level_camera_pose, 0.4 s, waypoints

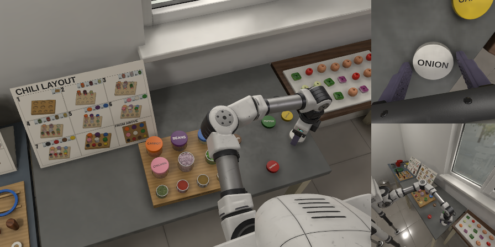R 446 1148 697, 0 100 0, 55 0 84, 70. Base. Camera 1165, 2 84 54, 100 -3 0
R612787424500600500555500584070 B500500500

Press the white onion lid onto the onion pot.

R612787424500600500555500584048
